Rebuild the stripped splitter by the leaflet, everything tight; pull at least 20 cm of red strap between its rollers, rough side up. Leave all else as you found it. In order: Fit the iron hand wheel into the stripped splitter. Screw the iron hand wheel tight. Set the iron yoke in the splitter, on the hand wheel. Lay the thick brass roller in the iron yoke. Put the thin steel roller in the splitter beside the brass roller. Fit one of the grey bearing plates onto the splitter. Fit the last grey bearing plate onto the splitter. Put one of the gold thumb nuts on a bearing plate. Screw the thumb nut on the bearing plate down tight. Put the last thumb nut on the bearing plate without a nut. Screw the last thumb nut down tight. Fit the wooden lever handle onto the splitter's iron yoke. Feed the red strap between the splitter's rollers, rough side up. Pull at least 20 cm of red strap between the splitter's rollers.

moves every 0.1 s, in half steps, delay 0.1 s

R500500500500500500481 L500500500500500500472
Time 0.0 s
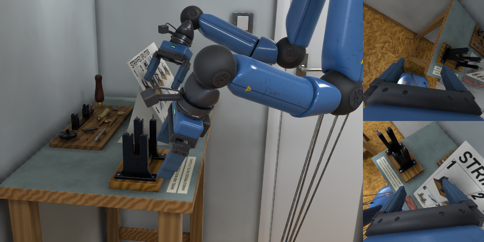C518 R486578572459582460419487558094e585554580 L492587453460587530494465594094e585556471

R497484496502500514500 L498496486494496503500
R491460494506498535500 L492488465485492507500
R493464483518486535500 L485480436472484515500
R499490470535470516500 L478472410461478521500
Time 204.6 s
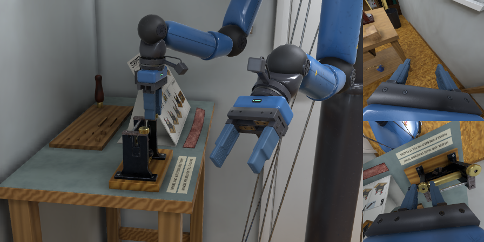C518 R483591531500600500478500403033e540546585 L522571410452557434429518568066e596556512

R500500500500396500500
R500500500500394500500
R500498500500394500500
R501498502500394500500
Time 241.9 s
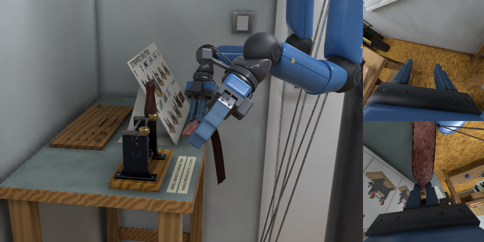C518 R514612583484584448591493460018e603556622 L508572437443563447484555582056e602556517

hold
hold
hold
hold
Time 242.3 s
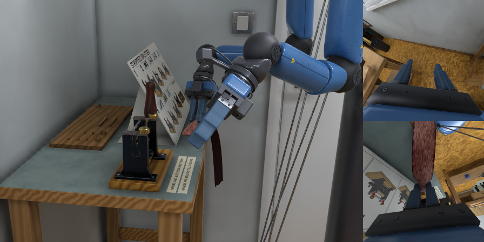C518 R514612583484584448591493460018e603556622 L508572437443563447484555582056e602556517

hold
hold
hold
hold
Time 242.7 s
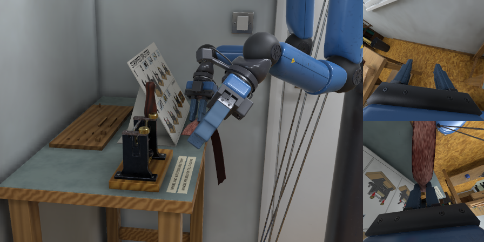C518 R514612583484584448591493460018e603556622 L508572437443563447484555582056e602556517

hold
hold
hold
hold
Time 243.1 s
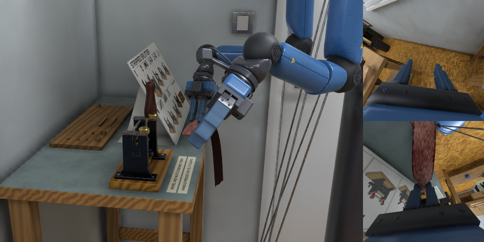C518 R514612583484584448591493460018e603556622 L508572437443563447484555582056e602556517

hold
hold
hold
hold
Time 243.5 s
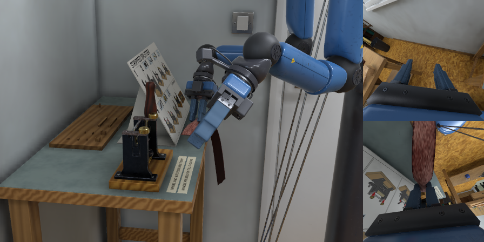C518 R514612583484584448591493460018e603556622 L508572437443563447484555582056e602556517

hold
hold
hold
hold
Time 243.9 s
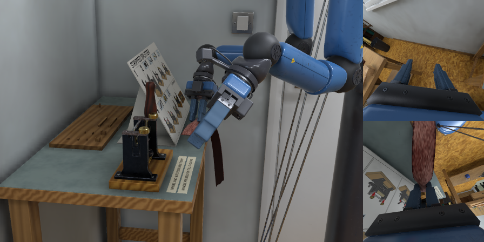C518 R514612583484584448591493460018e603556622 L508572437443563447484555582056e602556517

hold
hold
hold
hold
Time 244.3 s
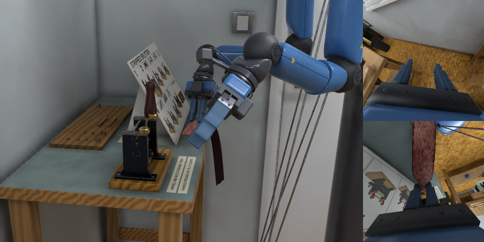C518 R514612583484584448591493460018e603556622 L508572437443563447484555582056e602556517

hold
R505490502505512496500 L497500508493510490500
R513478505509528491500 L495500518484524479500
R521464508512544488500 L492500526474536468500
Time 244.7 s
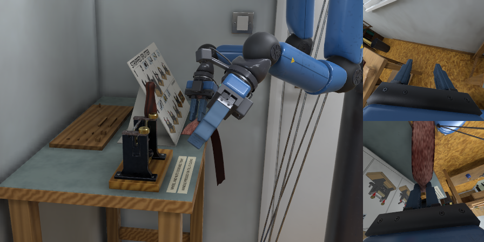C518 R514611583483585450590492457018e604556622 L508572438444564447488557581056e601556516

R527454510516558486500 L491502533468546460500
R527450512515564489500 L489502538466552456500
R527448512514568491500 L489502538466554456500
R527448510511570495500 L486502537468556455500
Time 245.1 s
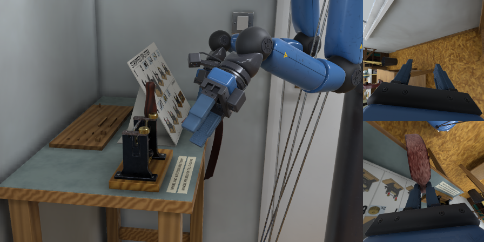C518 R520602585474591468564492424018e612554627 L506572445446568451532571563056e601556516

R525448511508568498500 L485502535469556457500
R526448512507568501500 L486502537468558460500
R525450511507564506500 L488502536468560460500
R520462506503550507500 L488500536471560461500
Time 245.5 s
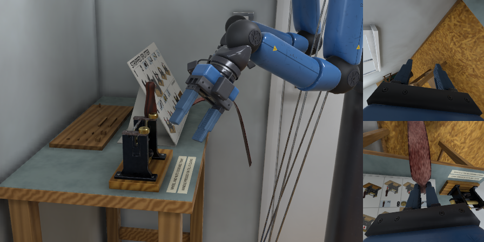C518 R526590588464593492517498401017e613553633 L503573453449574456574564522056e599556514

R513476505503532505500 L488500536472560462500
R506488504501516502500 L487502539472562462500
L489502538472562462500
L488502536472564464500
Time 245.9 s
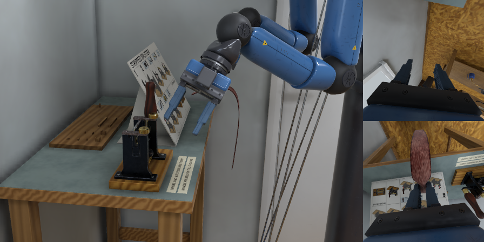C518 R529584589460591504490500400017e611553636 L500573461452579461588538471056e597556513

R500500500500500500500 L486502537473564466500
L488502536474566468500
L488502536474566468500
L488500536475566470500
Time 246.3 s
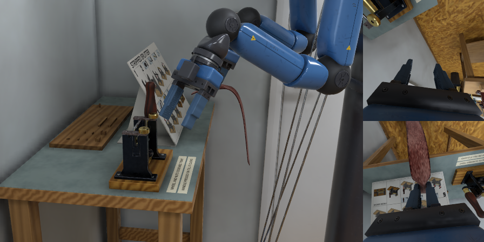C518 R529584589460591504490500401017e611553636 L498573470456584467568506426056e593556512

L489500538476568472500
L489502538476568472500
L486500537478570472500
L486500537479570474500
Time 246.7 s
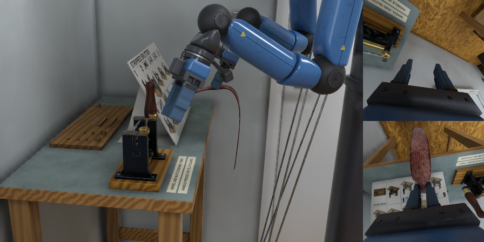C518 R529584589460591504490500401017e611553636 L495574478460587472521479405056e589556511

L488502536478570475500
L488500536478570477500
L488500536481570478500
L489502538483572477500
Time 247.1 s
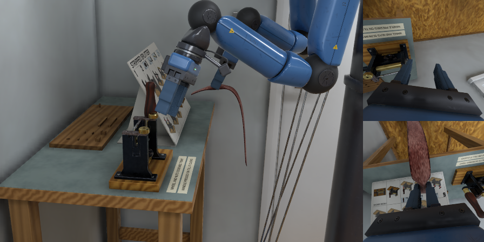C518 R529584589460591504490500401017e611553636 L492574486464590478464464414056e585555511

L489500538482574480500
L489500538483574482500
L488500536483574482500
L488500536484574483500
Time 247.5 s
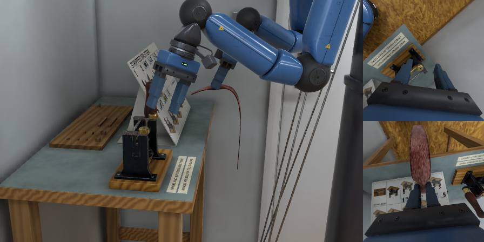C518 R529584589460591504490500401017e611553636 L490574495468593484420464453056e580554512

L489500538486574484500
L489500538487574486500
L488502536487576486500
L488500536488576488500
